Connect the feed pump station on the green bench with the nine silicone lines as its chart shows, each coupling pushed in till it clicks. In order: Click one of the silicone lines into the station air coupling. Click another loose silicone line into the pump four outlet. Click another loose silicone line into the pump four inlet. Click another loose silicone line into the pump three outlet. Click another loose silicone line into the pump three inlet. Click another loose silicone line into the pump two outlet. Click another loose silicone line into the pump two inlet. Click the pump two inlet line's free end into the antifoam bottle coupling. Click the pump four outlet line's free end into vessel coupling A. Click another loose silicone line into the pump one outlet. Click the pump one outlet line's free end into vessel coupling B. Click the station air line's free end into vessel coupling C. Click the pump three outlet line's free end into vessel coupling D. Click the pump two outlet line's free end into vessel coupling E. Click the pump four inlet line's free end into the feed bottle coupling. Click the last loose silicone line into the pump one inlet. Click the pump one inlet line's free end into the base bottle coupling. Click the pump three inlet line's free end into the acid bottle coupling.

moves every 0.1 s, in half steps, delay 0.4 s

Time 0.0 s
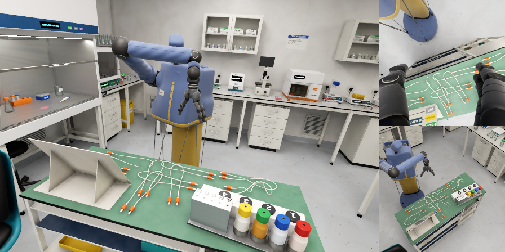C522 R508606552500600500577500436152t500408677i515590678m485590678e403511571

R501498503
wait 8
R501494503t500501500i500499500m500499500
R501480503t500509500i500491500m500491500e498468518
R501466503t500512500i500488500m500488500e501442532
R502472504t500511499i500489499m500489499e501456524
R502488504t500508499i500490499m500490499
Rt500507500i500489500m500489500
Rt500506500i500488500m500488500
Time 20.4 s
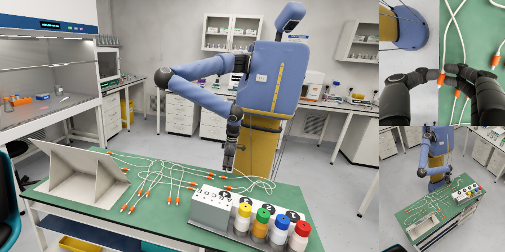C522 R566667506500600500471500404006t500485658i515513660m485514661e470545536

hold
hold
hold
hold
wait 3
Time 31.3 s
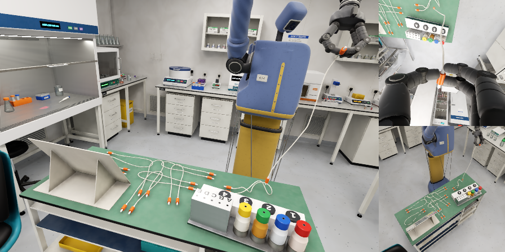C522 R635499443481586454596507473005t500485658i515512661m485514661e563404544

hold
hold
hold
hold
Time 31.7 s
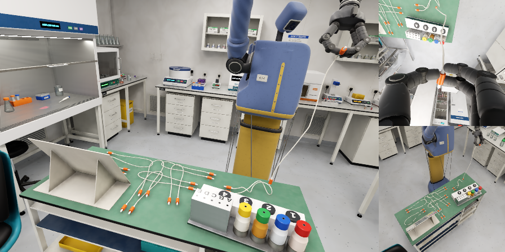C522 R635499443481586454596507473005t500485658i515512661m485514661e563404544

hold
hold
hold
hold
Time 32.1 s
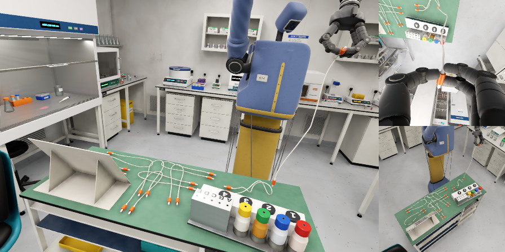C522 R635499443481586454596507473005t500485658i515512661m485514661e563404544

hold
hold
hold
hold
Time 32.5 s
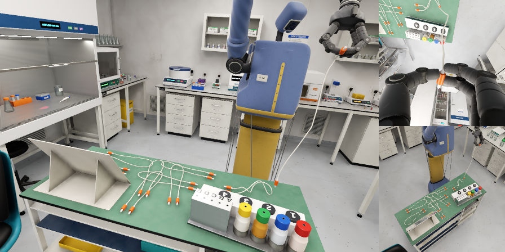C522 R635499443481586454596507473005t500485658i515512661m485514661e563404544

hold
hold
hold
hold
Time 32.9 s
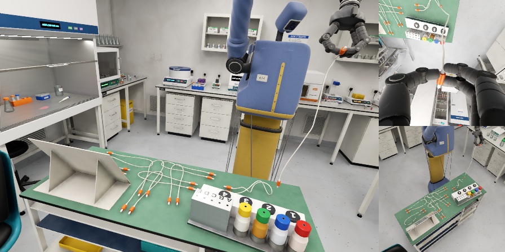C522 R635499443481586454596507473005t500485658i515512661m485514661e563404544

hold
hold
hold
hold
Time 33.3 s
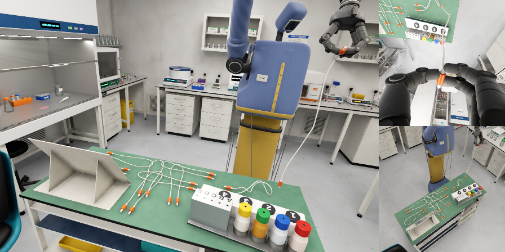C522 R635499443481586454596507473005t500485658i515512661m485514661e563404544

hold
hold
hold
hold
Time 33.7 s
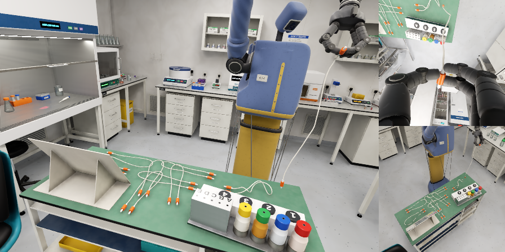C522 R635499443481586454596507473005t500485658i515512661m485514661e563404544

hold
hold
hold
hold
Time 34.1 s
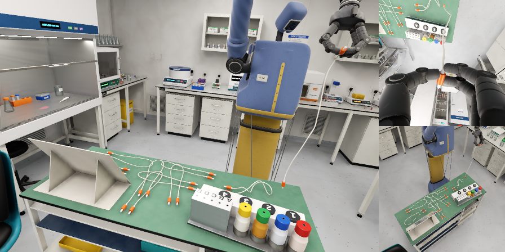C522 R635499443481586454596507473005t500485658i515512661m485514661e563404544

hold
hold
hold
hold
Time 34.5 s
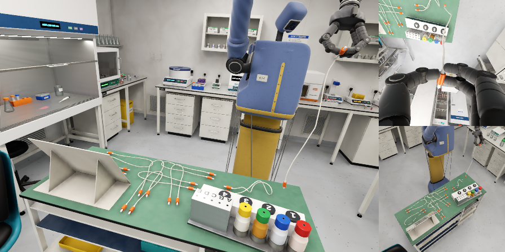C522 R635499443481586454596507473005t500485658i515512661m485514661e563404544

hold
hold
hold
hold
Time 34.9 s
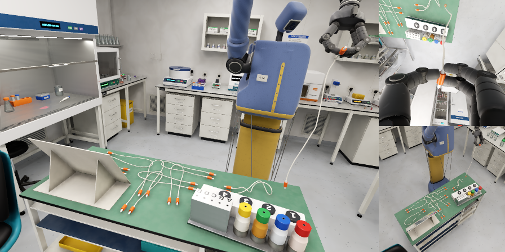C522 R635499443481586454596507473005t500485658i515512661m485514661e563404544

hold
hold
hold
hold
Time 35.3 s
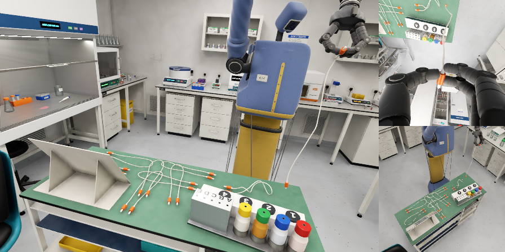C522 R635499443481586454596507473005t500485658i515512661m485514661e563404544

hold
hold
hold
hold
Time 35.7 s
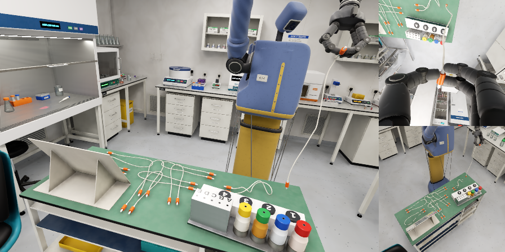C522 R635499443481586454596507473005t500485658i515512661m485514661e563404544

hold
hold
hold
hold
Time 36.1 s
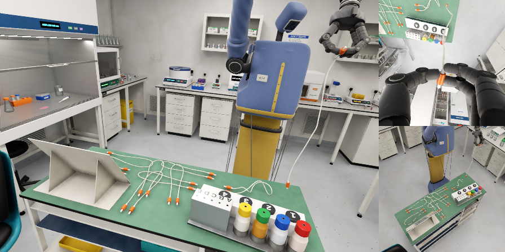C522 R635499443481586454596507473005t500485658i515512661m485514661e563404544

R503514502
R503532502
R503540502
R503540502e500512481
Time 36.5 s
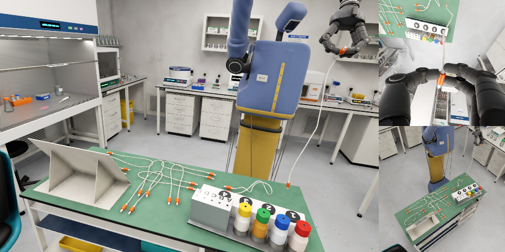C522 R635499443481586454596507473005t500485658i515512661m485514661e563404544

R505534503
R507528504
R505524503
R503520502
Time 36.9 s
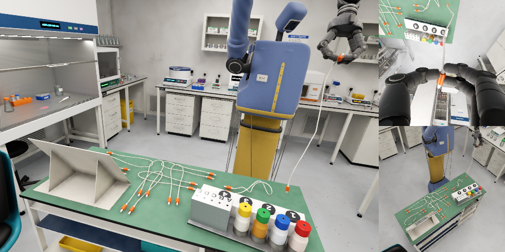C522 R635506442481586454596507473005t500485658i515512661m485514661e563406541

R503514502
R503510502
R503506502
hold
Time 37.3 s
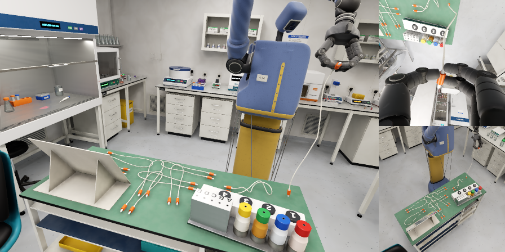C522 R635512443481586453596507473005t500485658i515512661m485514661e563408538

hold
hold
hold
hold
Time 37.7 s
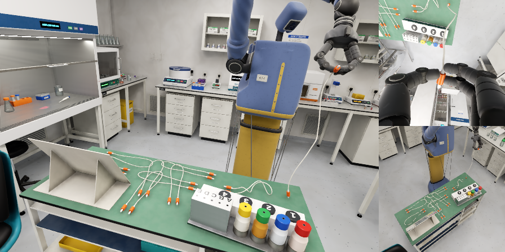C522 R635515443481586454596507473005t500485658i515512661m485514661e562409536

hold
R498508506
R490524512502500501500
R476548518504498498500e464518486
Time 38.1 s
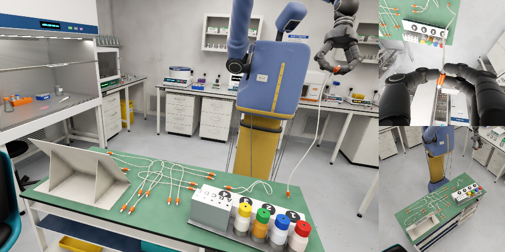C522 R635515443481586454596507473005t500485658i515512661m485514661e562409536

R465568525504498493500e443528482
R453586532505498492500e424540474
R448596536507496493500e419548471
R447602535508496491500e419552471
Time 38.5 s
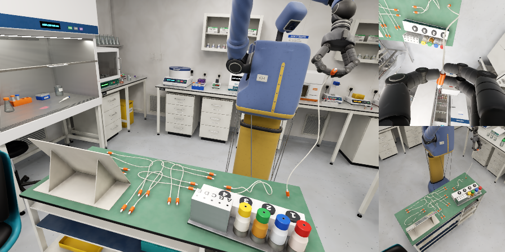C522 R633518444481587454596507473005t500485658i515512661m485514661e561410535

R448604536508496491500e419556471
R452600533507498493500e423560472
R452602531507498493500e428566472
R450602529509498494500e426568474
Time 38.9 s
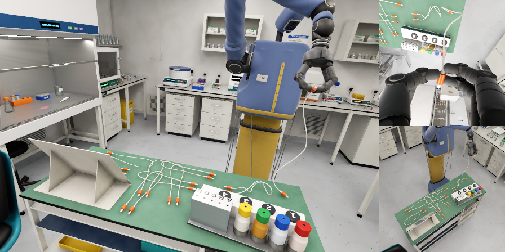C522 R622539451487590458597503476005t500485658i515512661m485514661e547417531

R448602528509500494500e430570476
R448602528509500494500e430572479
R445600529508500495500e431576481
R445600529508500495500e432578484
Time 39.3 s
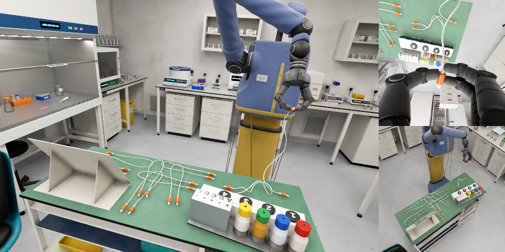C522 R612559457492592461597499478005t500485658i515512661m485514661e531429525

R445602529508500495500e431580489
R445600526507500497500e434582491
R443600525508500498500e437582495
R443600522510502499500e437582497
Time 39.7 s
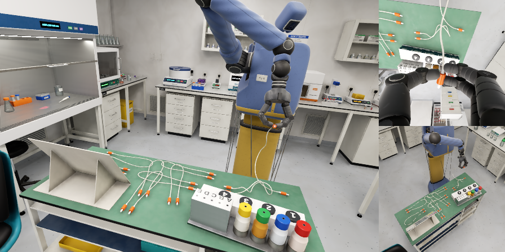C522 R599585464497595468597496477005t500485658i515512661m485514661e517444520

R443600518508502498500e442584501
R441600514508500498500e445584505
R439600513510500499500e448584507
R439600510510502499500e451582509
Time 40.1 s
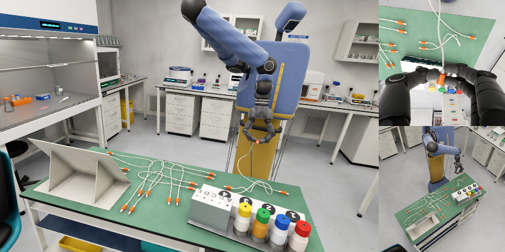C522 R587605469499596473597495477005t500485658i515512661m485514661e504461518

R437600509510502499500e457578511
R431594508511500502500
R422588507511500502500
R417578503512500500500e443582537
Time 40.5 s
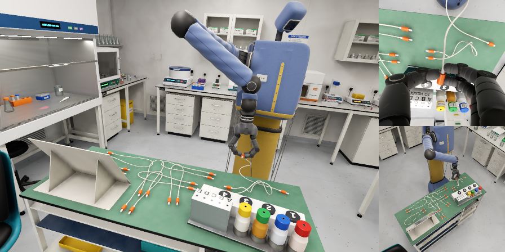C522 R572630472500598481597496476005t500485658i515512661m485514661e493478518

R414572497511500502500e442586541
R429564478509500501500e456594531
R450554456508500503500e473604516
R470538454e491580503
